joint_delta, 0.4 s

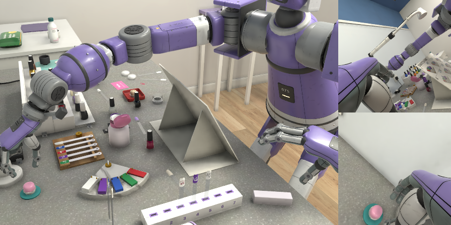R joints 115 33 -95 41 79 -45 23, 745 -326 74, 0 0 -100, 99 -14 0, 40, tips 15 19 124, 24 74 126, 6 75 125, -10 40 66. L joints 31 51 15 117 127 -74 -51, 385 192 209, 5 -68 -73, -22 70 -68, 96, tips 15 12 123, 21 -106 124, 4 -106 125, -13 -107 122. Torso joints 351. Base. Camera 933 425 613, -60 -64 -48, -73 68 1

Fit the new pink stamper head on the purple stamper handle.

R487486500487492512508499t500500500i500500500r500500500 L500500500499500500500500 B500500500
